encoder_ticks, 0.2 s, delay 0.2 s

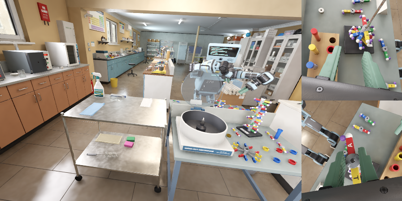R joints 136 24 -88 75 -38 89 -73, 497 -31 335, -42 53 -74, 78 63 1, 23. L joints 129 36 -92 80 -48 72 -60, 572 91 251, -13 -66 -74, -98 18 1, 36. Torso joints 349. Base. Camera 1831 -689 618, -91 -7 -40, -11 99 6
3598,2323,1046,2905,1620,3062,1221,23,3519,2453,1005,2958,1503,2863,1361,36,349,0,0,2048

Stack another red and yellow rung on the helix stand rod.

3560,2341,1029,2941,1594,3020,1205,0,3518,2453,1005,2957,1503,2863,1361,36,349,0,0,2048
